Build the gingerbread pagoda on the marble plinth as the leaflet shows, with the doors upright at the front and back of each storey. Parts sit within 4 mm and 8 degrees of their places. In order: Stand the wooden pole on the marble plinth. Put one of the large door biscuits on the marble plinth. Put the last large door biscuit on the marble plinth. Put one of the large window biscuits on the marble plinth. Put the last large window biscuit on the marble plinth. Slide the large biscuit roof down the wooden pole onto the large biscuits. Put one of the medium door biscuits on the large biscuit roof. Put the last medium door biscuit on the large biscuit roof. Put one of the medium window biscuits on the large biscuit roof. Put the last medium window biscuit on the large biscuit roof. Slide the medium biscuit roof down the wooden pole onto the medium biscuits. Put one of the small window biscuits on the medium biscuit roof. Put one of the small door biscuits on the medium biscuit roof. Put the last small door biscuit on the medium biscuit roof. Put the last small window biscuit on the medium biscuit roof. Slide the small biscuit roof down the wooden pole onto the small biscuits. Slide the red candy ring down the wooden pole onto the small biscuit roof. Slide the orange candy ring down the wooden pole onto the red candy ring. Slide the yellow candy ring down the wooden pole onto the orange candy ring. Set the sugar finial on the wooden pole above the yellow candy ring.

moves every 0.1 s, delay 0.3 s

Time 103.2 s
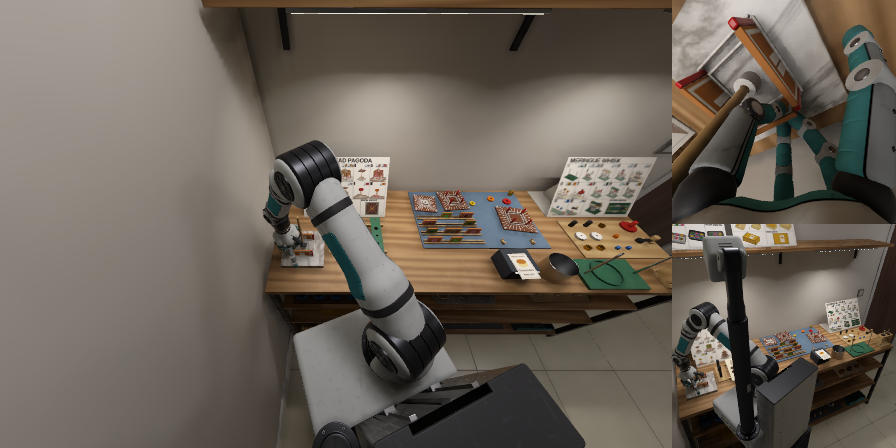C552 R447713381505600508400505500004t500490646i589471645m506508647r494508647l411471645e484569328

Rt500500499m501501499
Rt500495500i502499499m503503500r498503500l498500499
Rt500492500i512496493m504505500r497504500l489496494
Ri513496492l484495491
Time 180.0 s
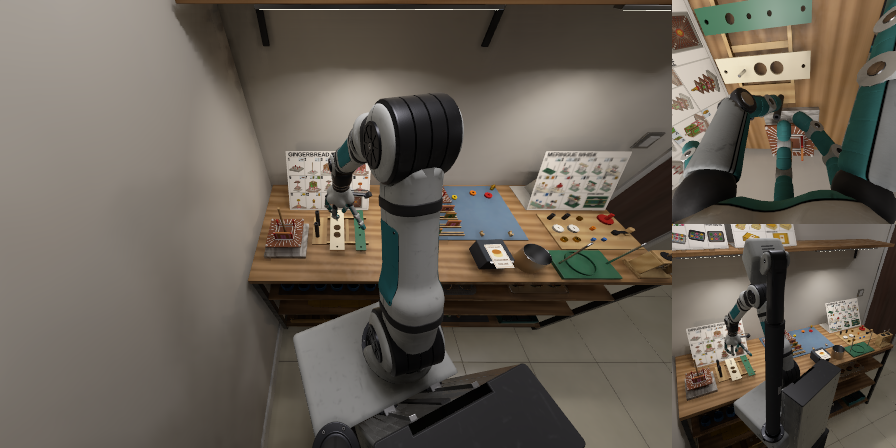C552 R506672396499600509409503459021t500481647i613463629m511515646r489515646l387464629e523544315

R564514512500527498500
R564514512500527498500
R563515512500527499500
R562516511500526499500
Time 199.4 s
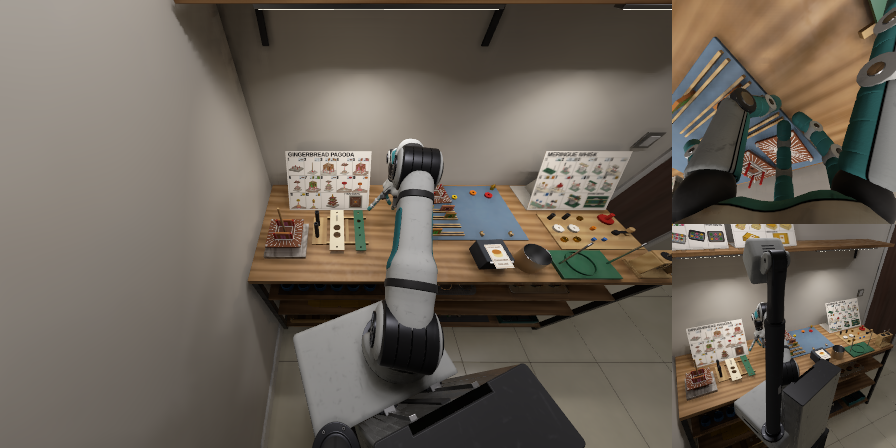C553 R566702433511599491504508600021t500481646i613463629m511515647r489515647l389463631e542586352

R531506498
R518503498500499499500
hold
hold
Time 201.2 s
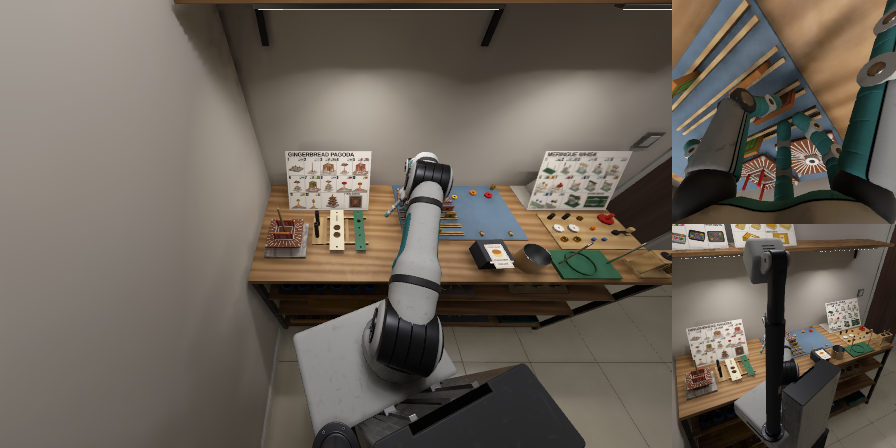C553 R585714433512599491501509600021t500481646i613463629m511515647r489515647l389463631e553600355

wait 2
Rt500503500m498497500r503497500l498500498
Rt500504500m497496500r503495500
Rt500505500m497496500r503495499
Rt500505500m497495500r504495499
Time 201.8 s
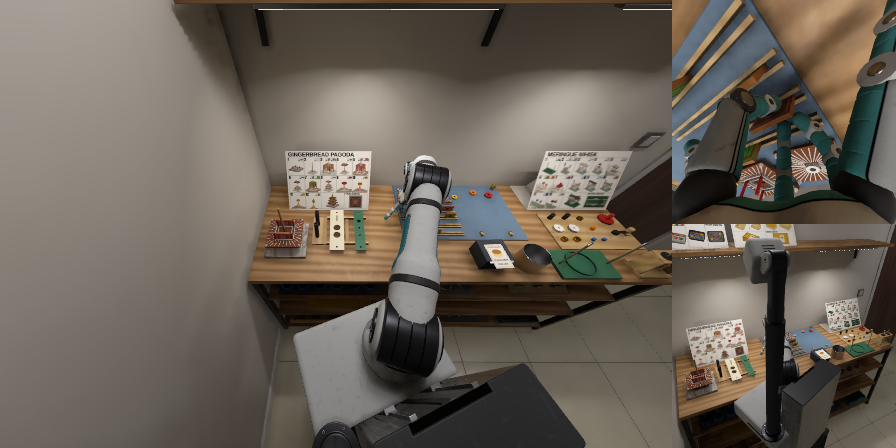C553 R585716433512599491501509600021t500481646i613463629m510515647r489515647l389463631e553600355

Rt500505500m497495500r504496500
Rt500505500m497495500r503496500
Rt500499500m496494500r500500499
Rt500502499m496495500r502498498
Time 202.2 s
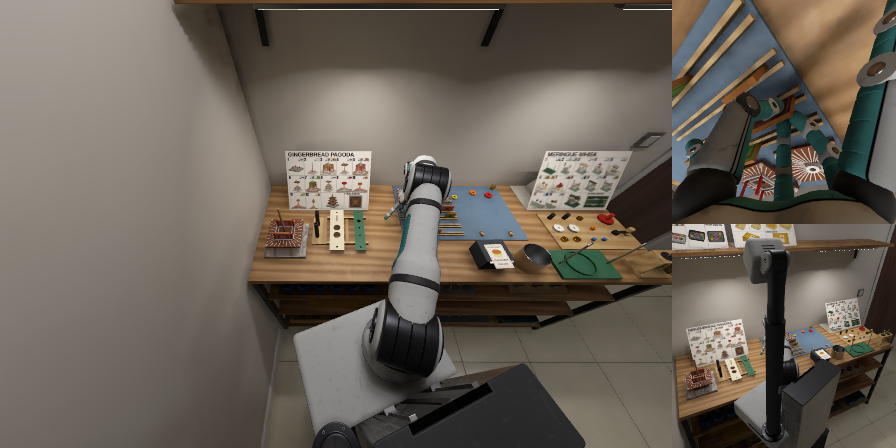C553 R585716433512599491501509600009t500487647i613463629m508510647r493509647l390464632e553600355

Rt500509495i498500501m494493494r506493495l499500499
Rt500517489i496501504m491489489r510488491l502500502
Rt500521486i494502505m489486486r512485488l505501504
Rt500519487i494502505l506502505
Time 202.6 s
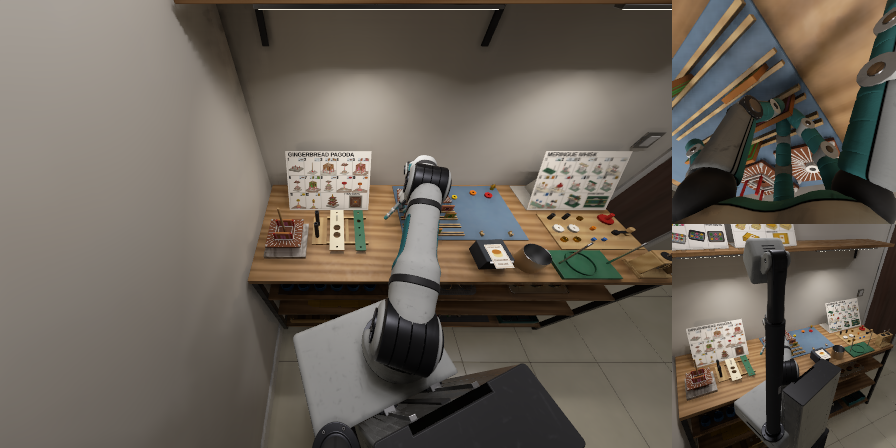C553 R585716433512599491501509600006t500487647i613463629m506507649r493508647l390464632e553600355

Rt500518489i494502505l506502505
R499499499i494502505l506502504
Ri494502504l504501503
Rt500518488i494502504r511485489
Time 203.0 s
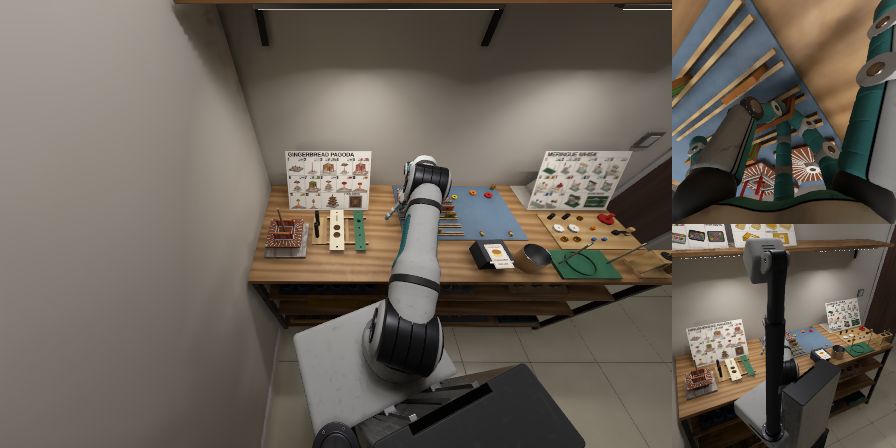C553 R585716433512599491501509600003t500490646i606465635m506507647r494507646l395466636e553600355

Ri495502503l503501502
R500494499i494502504l501501501
R500486499
R498475498500498500500i496501502r510484488l501500500
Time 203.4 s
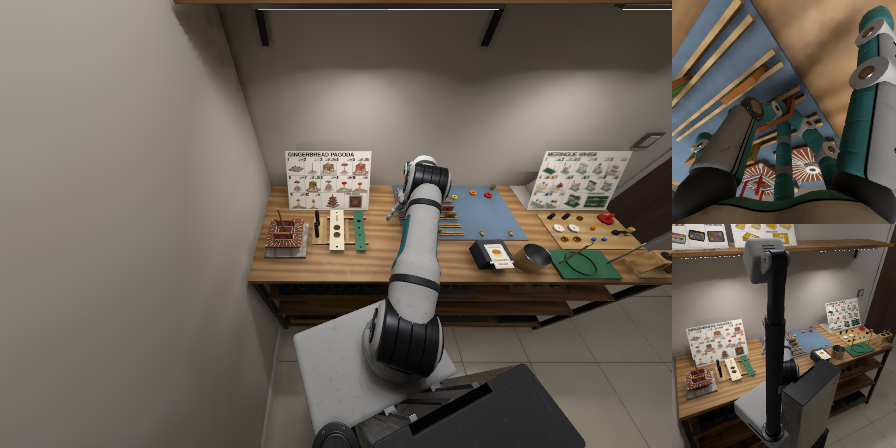C553 R585716433512599491501509600003t500490646i599468640m506507647r495507646l399467639e553600355

R493465497501493500500l500499500
R483456495501489499500
R470452492501486499500i498501501m489486489l502501501
R458454489500485499500i497501501l500501500
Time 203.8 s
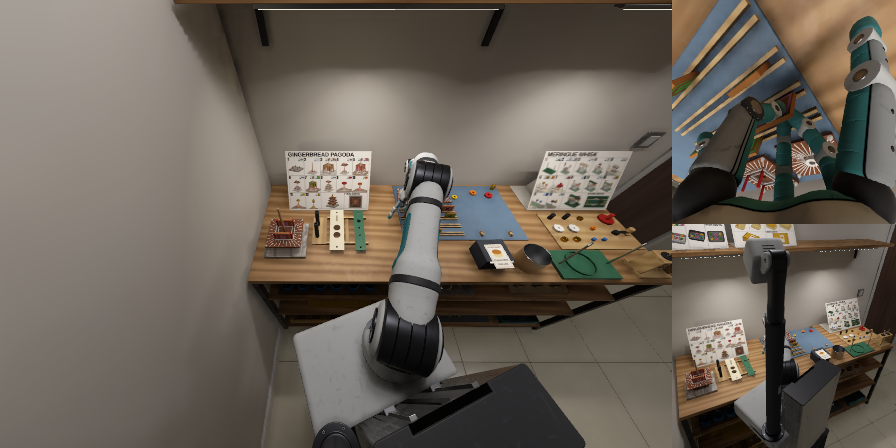C553 R585709433512599492498509600003t500490646i593470644m506507647r494507646l402468641e552593353

R450459487500486500500
R446465486500486500500i498501501l502501501
R444470485500486500500
R442474485500486500500
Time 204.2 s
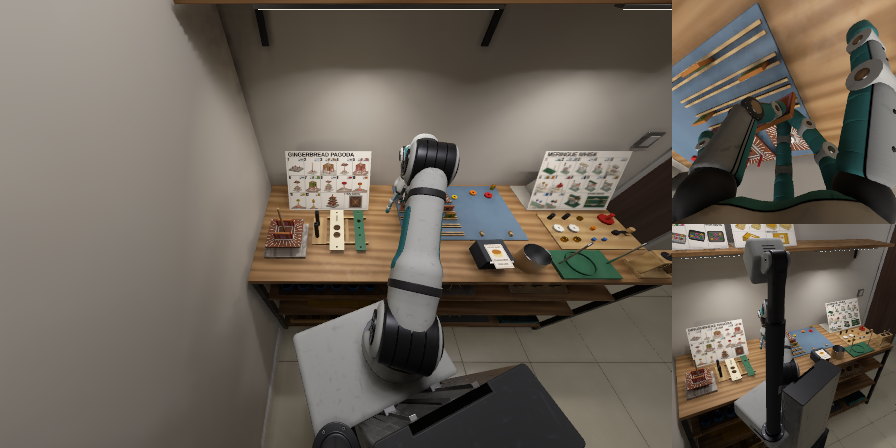C552 R571690430515599496478507597003t500490646i591470644m506507647r494507646l402468641e543573345

R440477485500486500500i499500500l503501502
R440479485499486500500
R440481485499486500500
R440482485500486500500
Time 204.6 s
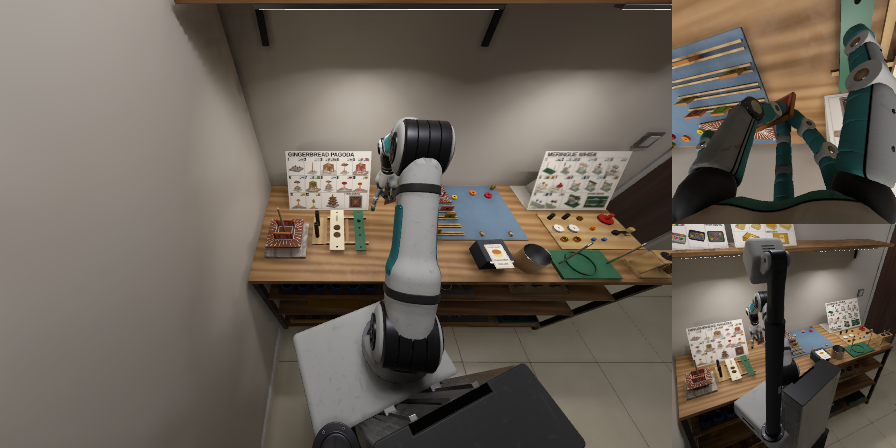C552 R550679425516599500461506592003t500490646i590471645m506507647r494507646l404469642e534563339

R440483484500486500500r511483487l500500499
R440483484500485500500
R440483484500485501500l501500500
R440483483500485501500l504501502
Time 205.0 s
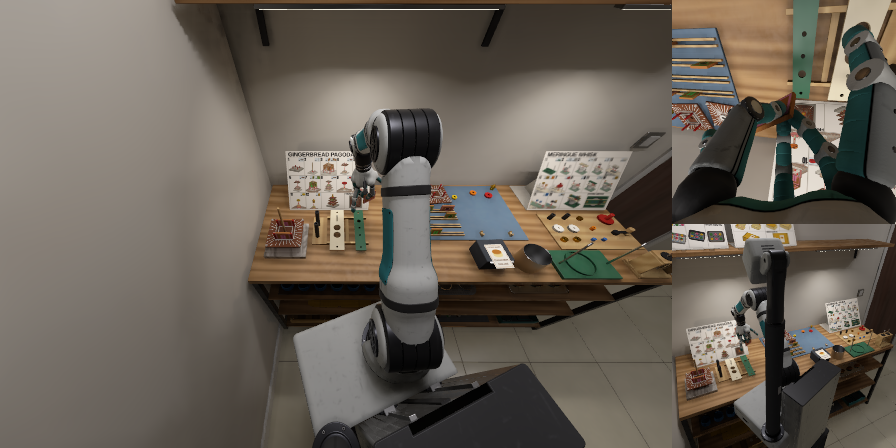C552 R525671419517599503442507582003t500490646i589471645m506507647r494507646l406470644e523555331

R440483483500485500500
R441483483500485500500
R441483483500485501500
R441484482500485501500
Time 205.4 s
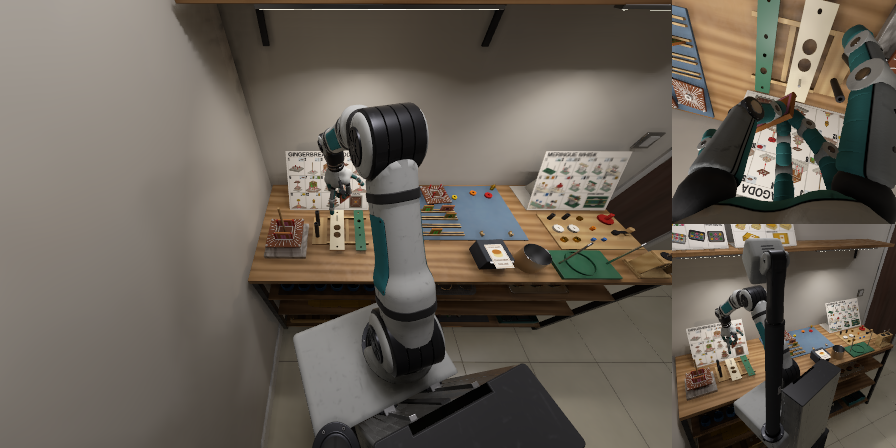C552 R495663412516598508424507565003t500490646i589471645m506507647r494507646l409470644e512550322

R442483481500486500500
R442483481500486500500
R442484481500486501500m490487490
R444489481500486501500
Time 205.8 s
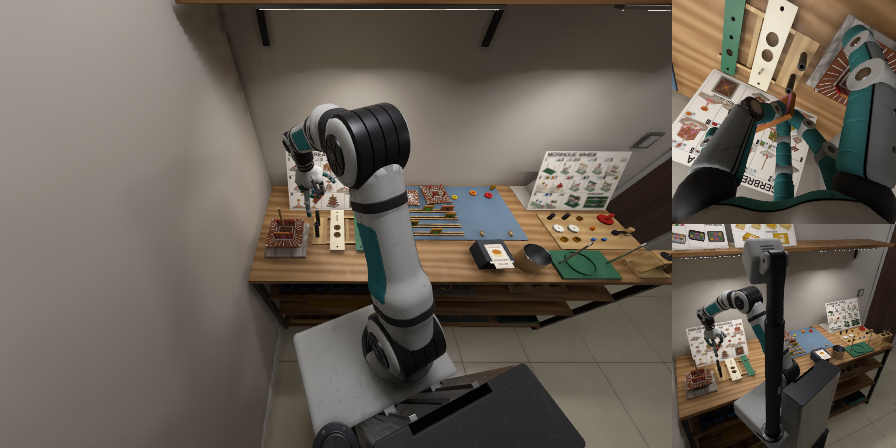C552 R473657406514598511413507549003t500490646i589471645m506507647r494507646l410471645e506549318

R446495482500486500500
R451506484500486500500
R459518487501487501500
R470528491501489501500
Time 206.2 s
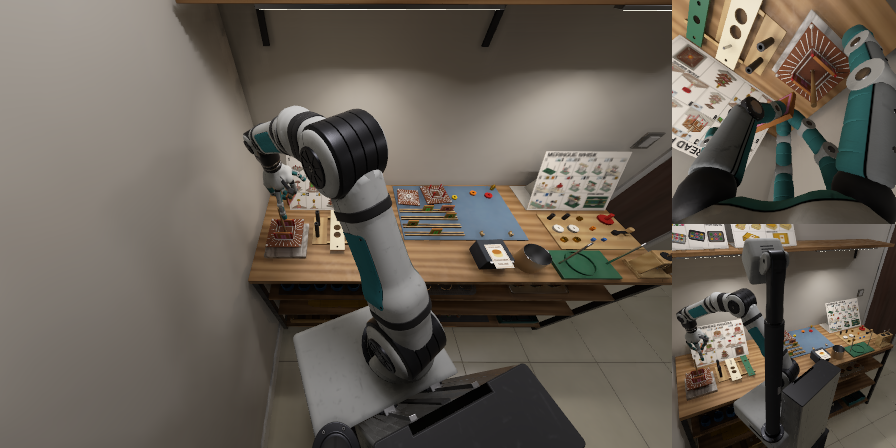C552 R445651397512598514404507527003t500490646i589471645m506507647r494507646l410471645e495551314

R481534495501492500500
R489536498501494500500
R496536499501495501500t501518488r511482486
R501534500500496501500
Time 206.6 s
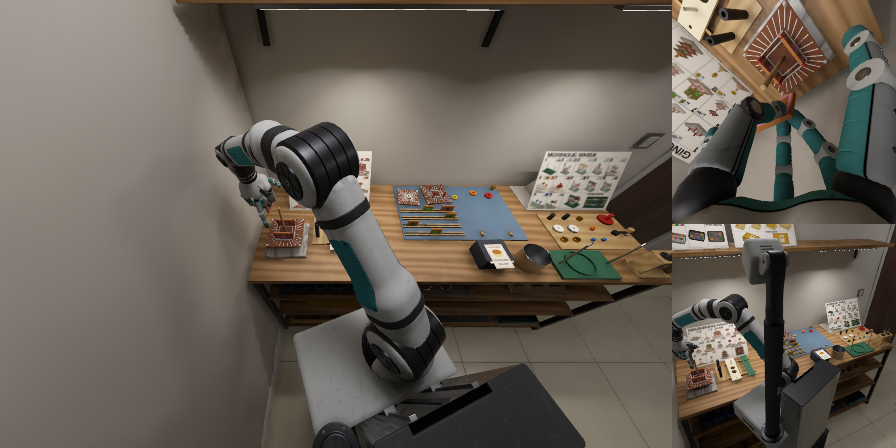C552 R428660392509598517401508510003t500490646i589471645m506507647r494507646l410471645e487557316

R504532501
R505530502501498500500
R506528502
R505520501
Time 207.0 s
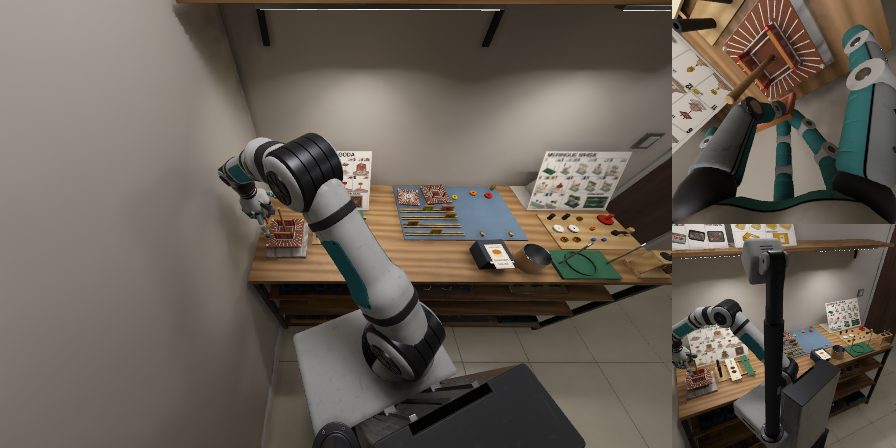C552 R426676392508598518400508503003t500490646i589471645m506507647r494507646l410471645e483563320

R503509501
hold
hold
hold
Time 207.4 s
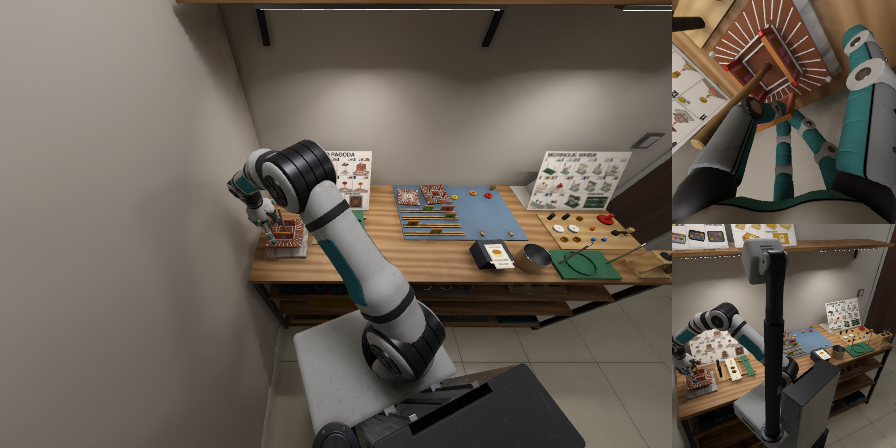C552 R428686393508598519400508502003t500490646i589471645m506507647r494507646l410471645e481566322

hold
hold
R503498500
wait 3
Rt501518488m490488490r511481485
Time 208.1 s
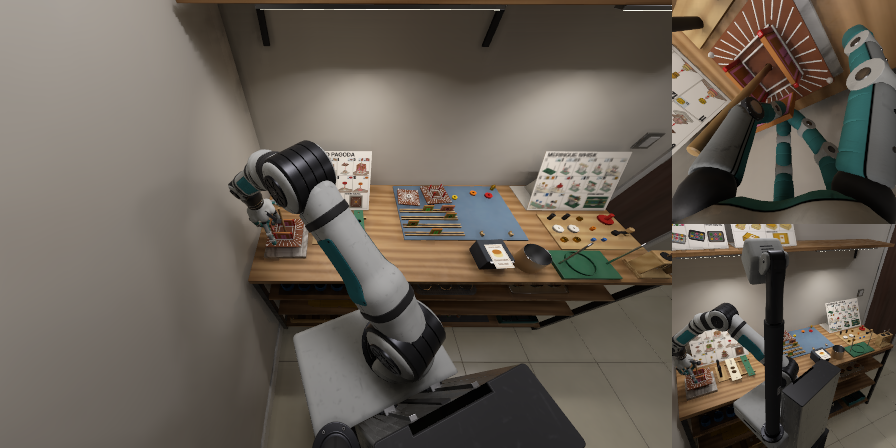C552 R428686394508598519400508502003t500490646i589471645m506507647r494507646l410471645e482566322

R503501499502499500500
R504503499503498500500
R504504498
R503504499
R502503499501500500500
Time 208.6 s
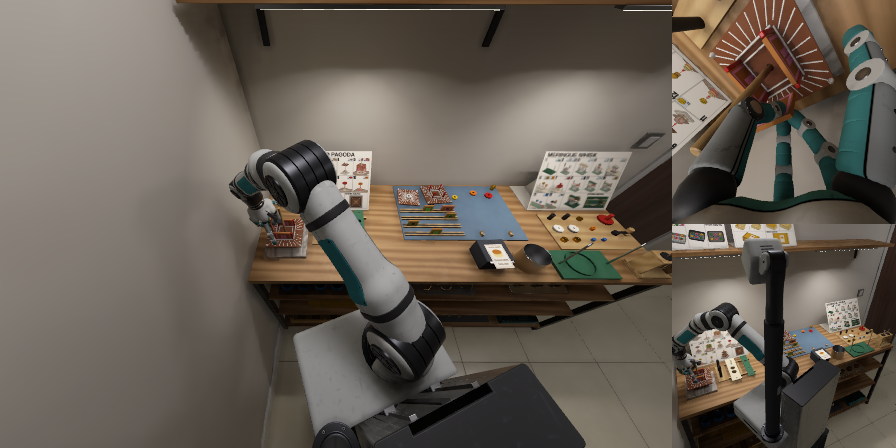C552 R428687394508598521400508501003t500490646i589471645m506507647r494507646l410471645e482565322

hold
R501500498
Rt501518488m491488491
R501501498
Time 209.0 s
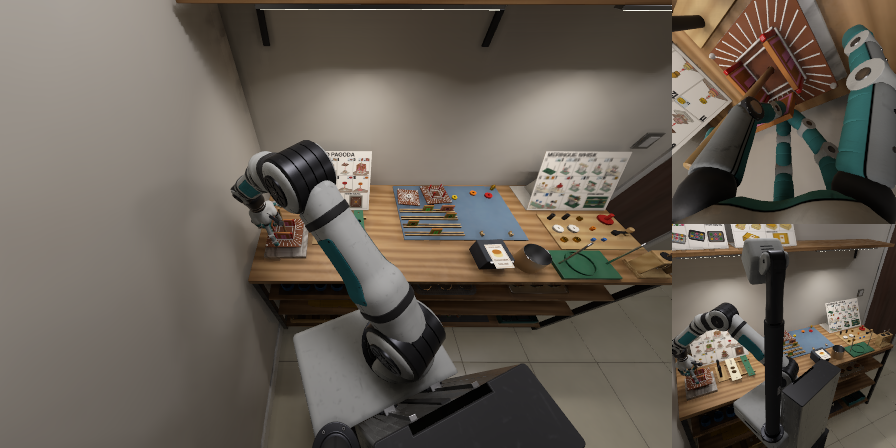C552 R429689393508597522400508501003t500490646i589471645m506507647r494507646l410471645e481566322

R501502499
R502503499
R502504500499500500500t501518488
R501504501498500500500t501518488
